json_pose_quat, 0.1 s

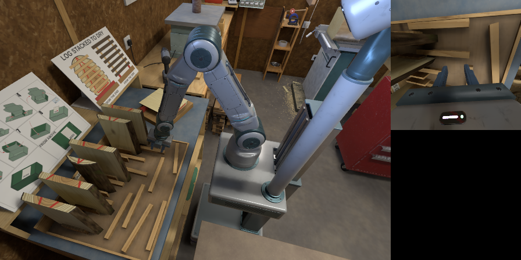R 466 26 81, 29 -4 -96, -95 -9 -28, 40. Base. Camera 160 547 844, 14 -67 -73, -97 -23 2
{"arm": {"position": [0.466, 0.026, 0.081], "rotation": [0.085, -0.728, 0.670, -0.119], "gripper": 0.040}, "base": [0.000, 0.000, 0.000]}

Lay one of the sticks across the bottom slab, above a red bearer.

{"arm": {"position": [0.450, 0.076, 0.078], "rotation": [0.039, -0.725, 0.685, -0.061]}}
